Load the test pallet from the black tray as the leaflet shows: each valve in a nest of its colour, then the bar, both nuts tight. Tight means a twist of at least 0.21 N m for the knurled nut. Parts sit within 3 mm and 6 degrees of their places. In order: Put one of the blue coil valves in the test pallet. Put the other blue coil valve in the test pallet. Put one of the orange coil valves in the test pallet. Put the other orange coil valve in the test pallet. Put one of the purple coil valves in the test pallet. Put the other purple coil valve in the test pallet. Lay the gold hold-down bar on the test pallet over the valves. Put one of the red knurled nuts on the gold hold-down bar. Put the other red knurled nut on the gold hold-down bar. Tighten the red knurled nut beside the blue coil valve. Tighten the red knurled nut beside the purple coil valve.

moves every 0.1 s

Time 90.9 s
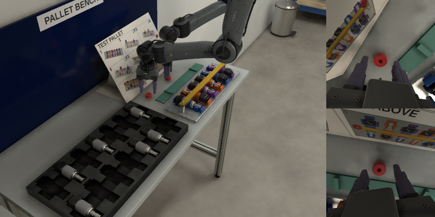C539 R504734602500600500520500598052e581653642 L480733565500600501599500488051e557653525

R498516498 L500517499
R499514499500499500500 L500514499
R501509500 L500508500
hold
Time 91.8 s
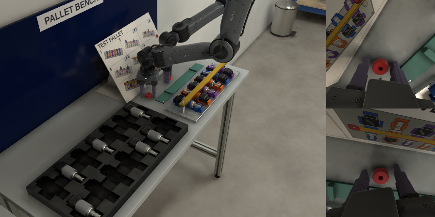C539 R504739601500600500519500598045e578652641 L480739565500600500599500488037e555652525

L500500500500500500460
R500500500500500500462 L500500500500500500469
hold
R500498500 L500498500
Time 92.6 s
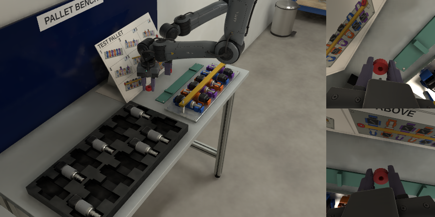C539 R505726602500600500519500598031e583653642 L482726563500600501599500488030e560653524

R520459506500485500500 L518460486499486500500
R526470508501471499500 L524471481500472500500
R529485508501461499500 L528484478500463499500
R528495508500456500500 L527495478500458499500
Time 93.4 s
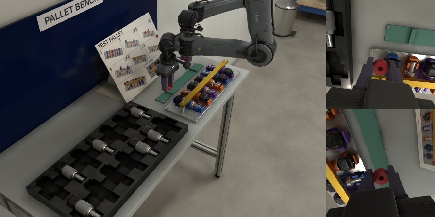C539 R528715608500600500416500554031e603652649 L504715545500600501553500585030e587650514

R526500508500454500500e513498506 L526501479500457499500
R526500508501454500500 L526500479499457500500
R526500507501454499500 L524502480499462500500
R526501507500454499500 L521505483500468500500
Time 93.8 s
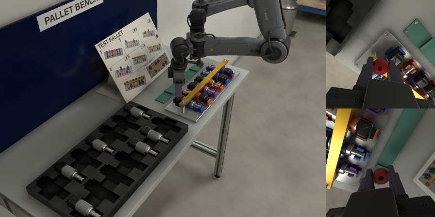C539 R539715612500600500401500486031e609650653 L515716537500600501495499600030e598646513

R526501508500455499500 L516509487500479500500
R526500509500455500500e511493523 L511512491500490500500
R526500507500454500500e511491529 L506508495499496500500e504499512
R527500507500454499500e504489534 L503503499e499500503
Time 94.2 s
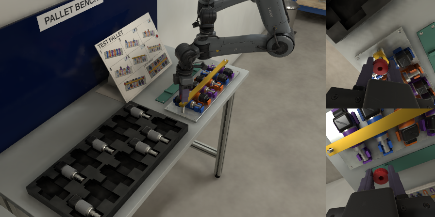C539 R551715616500600500434500425031e613648664 L520719534499600500479500598030e604644521

R525500507500454500500e494488540 Le498500498
R525501507500454500500
R526501508500455499500
R526500508500455499500
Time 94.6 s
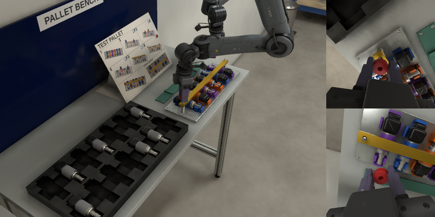C539 R563715619500600501499501400031e605642683 L519719534500600500479500598030e603644520

R526500507499454499500
R526501508499455499500
R525503508499460500500
R522505506500466500500
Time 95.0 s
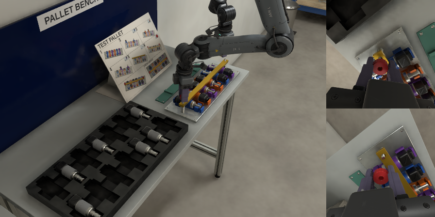C539 R574716623500600500559501420031e590632700 L519719533500600500480500598030e603644520

R517509505500477500500
R512511503499488500500
R507508503
hold
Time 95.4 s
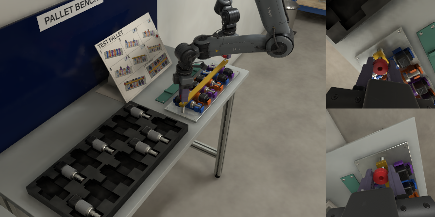C539 R579720624500600500572500430031e582627704 L519719534500600500480500598030e603644520

hold
hold
hold
R500500498 L500501499
R501501496 L499503499
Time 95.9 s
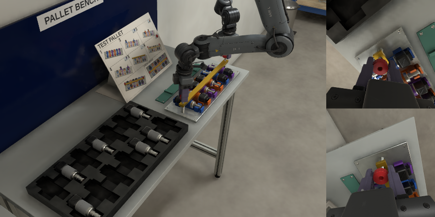C539 R578720624500600500572500430031e582627704 L519719533500600500480500598030e604644520

R501503498501500500500 L499504499
R500504500 L500504500
R500503500 L500503500
hold
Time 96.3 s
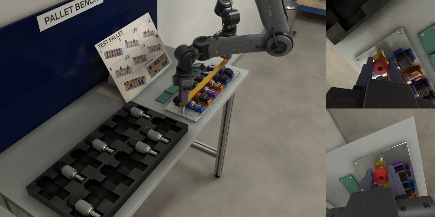C539 R579721623500600501572501430031e582628703 L519721533500600500480500598030e603644522

hold
hold
R499503500 L500502500
R499505500500504500500 L500504500501504500500
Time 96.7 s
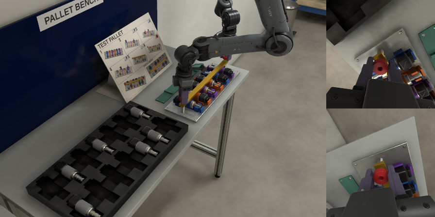C539 R579722623500600501571501430031e582629703 L519722533500600500480500598030e603644523

R500504499500525500500 L500503500501523500500
R499501499499547500500 L500501500500543500500
R499500499500556501500e536501499 L500500500500553500500
R499500499500558501500 L500500500500554500500
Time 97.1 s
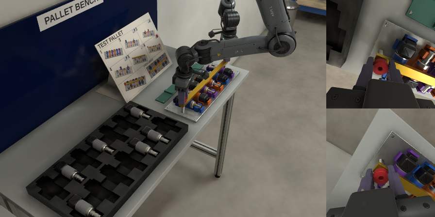C539 R579723623500600500510500400031e592629702 L519722533500600501543499590030e605643520

R499500500500558501500 L500500500500554500500
R499500500500558500500 L500500500500555500500
R499500500500558500500 L500500499500555501500
R499500501500558500500 L500500499500554501500
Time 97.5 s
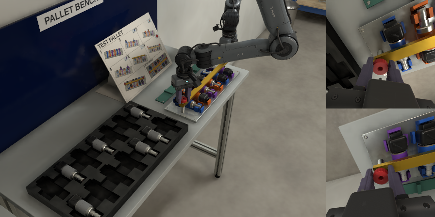C539 R579723622500600500428500430031e607630700 L519722533500600501596500528030e605643514

R499500501500558500500 L500500499500554500500
R499500501501557500500 L500500499499554501500
R500500501501557500500e532500482 L500500499500555501500
R500500502500558501500 L499500499500555500500
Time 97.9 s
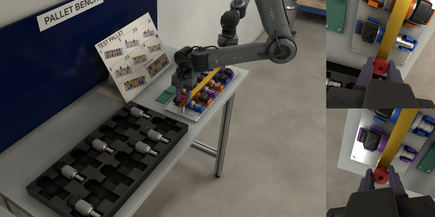C539 R578723622500600500401500512031e621630693 L520722533501600501585500448030e602644509

R500500502500558500500 L499500499500554501500
R501500501500557500500 L499500499500554501500
R501500501501557500500 L499500499500555501500e482501478
R501500501500558500500 L498500499500554501500
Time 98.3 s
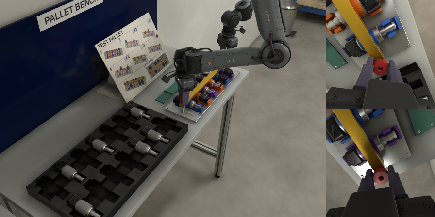C539 R578723623500600500447500585031e635630681 L520722533501600500519500402030e595645501

R502500501500558500500 L498500499500554501500
R502500500500557499500 L498500499500554501500e470496464
R502500500500557499500e526495446 L498500500500555501500
R502500500500557500500 L498500500500555501500e464490463
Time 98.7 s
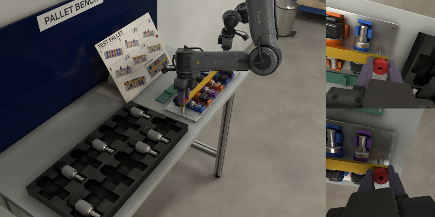C539 R578723623499600500533500595031e647628661 L520722533500600500440500420030e582643487

R502500499500557500500 L498500500501554501500
R502500499500558499500 L498500500501554501500e465487471
R502500499499558500500 L498500500500554500500
R501500498499553500510 L498500501500550500510e462484477
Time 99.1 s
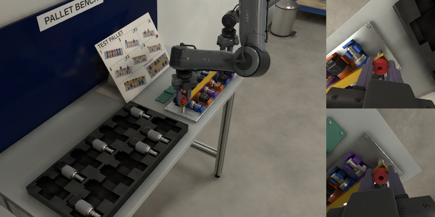C539 R578723623500600501594500535031e653624633 L519722533500600500401500489030e567638475

R501500498500533499508 L499500500500531500508
R501500498 L499500500500511500500
hold
R500500498499499500500
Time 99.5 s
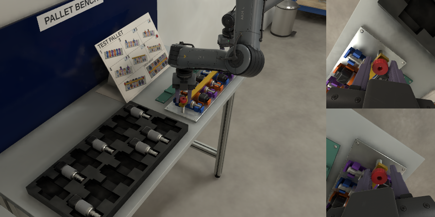C539 R579723623501600501599499516039e653621623 L519723533500600500400500508038e561635471

hold
R498500499500495500500 L499500501500496500500
R499500499500475500500 L500500501500475500500
R499499500500453500500 L500500501500453500500
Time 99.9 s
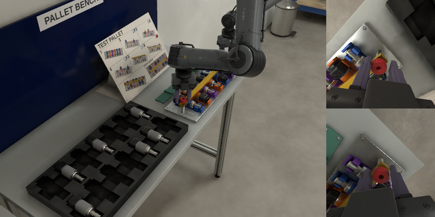C539 R579723623500600501591499541039e653623628 L519722533500600500402500482038e562636472

R500499501500443500500 L501500501500444500500e530512517
R499500500499442500500 L500500500500442500500
R500500499499442500500 L500500500500442500500e536513527
R500500499500443500500 L500500500500442500500
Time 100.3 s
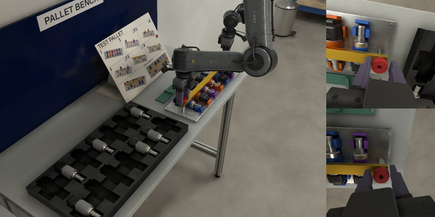C539 R579723623500600501525500597039e649627656 L519722533500600501452501412038e576642482

R500500500500443499500 L501500500499442500500e537510535
R499500500500442499500 L499500500499443500500
R500500500499442500500 L500500501500443500500
R500500499499443499500 L500500500499442500500e528500529
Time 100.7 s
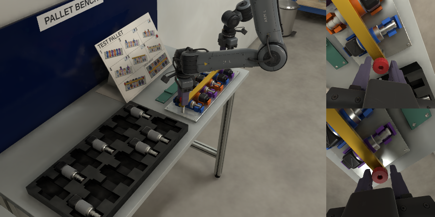C539 R579723623500600501440499580039e637629678 L519723533500600501538501408038e591645497

R500500498499443499500 L500500499499442500500
R499500499499443500500 L499499500499442500500
R500499499500443500500 L498499500499443501500
R500499499500442500500 L500500500500443501500
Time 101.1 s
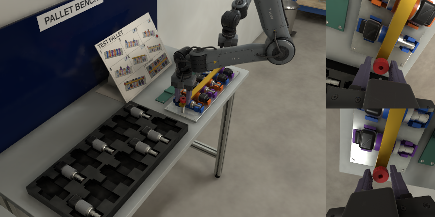C539 R578723623500600501400500504039e623630692 L519723533500600500596500472038e600644507

R500500499499442499500 L500500500500443500500
R500500499499443499500 L500500500500443500500
R500500499500443499500 L499499500499443500500
R500500499500443500500 L499499500499442500500
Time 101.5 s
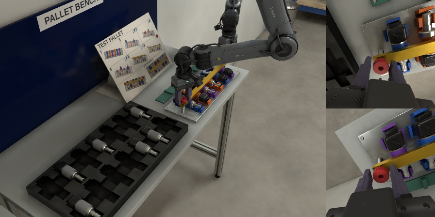C539 R578723623500600501434501425039e609630699 L519722533500600500582500557038e604643513

R500500499499443500500 L500500500500442500500
R500500500500443499500 L500500500500443500500
R501500500500443499500e473501504 L500500500499443500500
R500500499500442499500 L500500500499442500500
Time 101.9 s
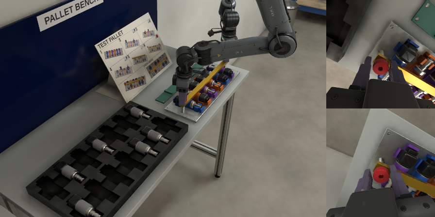C539 R578723623500600501517501401039e594629702 L519722533500600500507500600038e605643518

R501500499500442499500 L500500500500442500500
R500500500500447499500 L499500500500447500500e495502521
R500501501500468500500 L500500500500468500500
R500501501500489500500 L501500500500489499500
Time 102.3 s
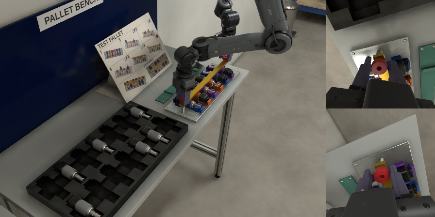C539 R578723623499600501572501430039e581629702 L519722533500600501447499585038e604644526

hold
hold
R500500500500501500481 L500500500500501500481
hold
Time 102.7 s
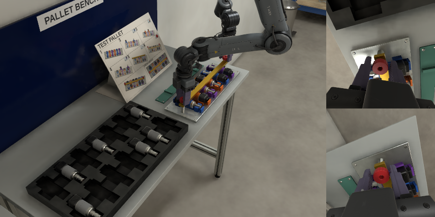C539 R579723623500600501572501430039e581629702 L519722533500600501447500585038e603644526

L500500500
hold
hold
hold
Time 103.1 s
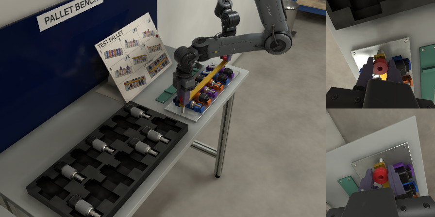C539 R579723623500600501572501430031e581629702 L519722533500600501447500585030e603644526

R500500500500504500500 L500500500500504500500
R500500500500525500500 L500501500500525500500
R500500500500547500500 L500501500500547501500
R500500500500556500500 L500501500500556501500
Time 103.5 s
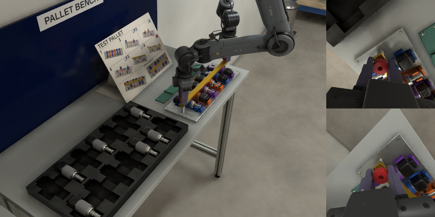C539 R579723623500600501531501405031e588629702 L519722533500600501492499600030e604644522

R500500500500557500500 L500501500500558500500
R499500500500558501500e536500495 L500501499500559501500
R499500500500558501500 L500501499500559501500
R499500500500557500500 L500501499500558500500
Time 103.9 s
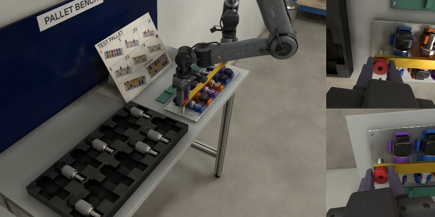C539 R579723623500600500446500416031e604630700 L519722533500600501573499569030e605643515

R499500501500558500500 L499501499500559500500
R500500501500558501500 L499501499500559501500
R500500501500557501500 L499501498500558501500
R500500501500557500500 L499501498500558501500
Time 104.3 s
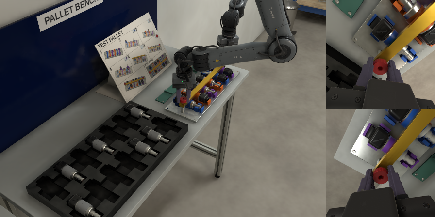C539 R579723623500600500401500489031e617630695 L519722533500600500599500487030e602644510

R500500501500558500500 L499501498500559501500e488503485
R500500501500558500500 L498501498500559501500
R500500501500558500500e532500471 L498501499500558501500
R500500501500558500500 L498501499500559501500
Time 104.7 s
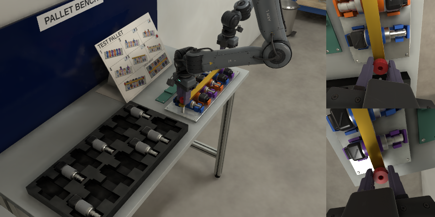C539 R578723623500600500430500571031e632630684 L520722533501600500552500415030e596645503

R500500501500557500500 L498501499500559501500
R500500500501557500500 L497501499501558501500e469496464
R500500500501558500500 L497501499501558501500
R500500500500558500500 L497501500501559501500e462489460
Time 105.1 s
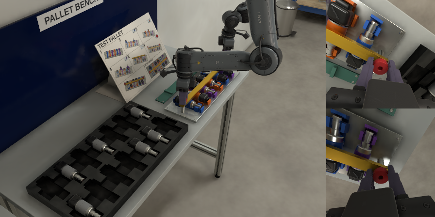C539 R578723623500600500511500599031e644629667 L520723533500600500466500406030e583644488

R501500500500557500500 L497501500501559501500
R500500500500557500500 L497501500501559501500e462485468
R500500500500558500500 L498501500501558500500
R500500500500558500500 L498501501500558500500e467486479
